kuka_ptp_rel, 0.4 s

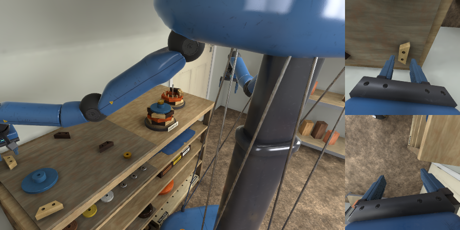R joints 5 37 75 0 -112 23, 636 -260 100, 0 0 -100, 46 89 0, 94. L joints 87 48 47 14 -84 -51, 170 869 66, 25 18 -95, -58 81 0, 42. Torso joints 638. Base. Camera -540 391 613, 85 -20 -49, -20 -98 5

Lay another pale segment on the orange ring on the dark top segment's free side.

R: PTP_REL {A1 -0.01, A2 -0.03, A3 0.09, A4 -0.01, A5 -0.04, A6 0.01}
L: PTP_REL {A1 -0.20, A2 0.29, A3 -5.43, A4 0.09, A5 5.82, A6 1.67}
